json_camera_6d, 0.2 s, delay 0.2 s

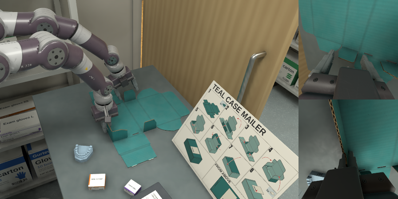R -178 119 1134, -3 76 65, 89 -27 36, 7. L -101 -35 1260, 24 64 73, -86 49 -15, 78. Base. Camera 846, 4 -76 -64
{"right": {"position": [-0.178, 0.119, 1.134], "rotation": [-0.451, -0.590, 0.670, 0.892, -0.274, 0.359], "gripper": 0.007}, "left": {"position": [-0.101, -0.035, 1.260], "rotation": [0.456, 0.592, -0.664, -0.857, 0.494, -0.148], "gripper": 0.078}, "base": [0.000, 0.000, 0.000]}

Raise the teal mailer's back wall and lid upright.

{"right": {"position": [-0.179, 0.125, 1.139], "rotation": [-0.454, -0.588, 0.669, 0.890, -0.268, 0.368], "gripper": 0.005}, "left": {"position": [-0.101, -0.016, 1.274], "rotation": [0.449, 0.591, -0.670, -0.868, 0.467, -0.169], "gripper": 0.078}, "base": [0.000, 0.000, 0.000]}
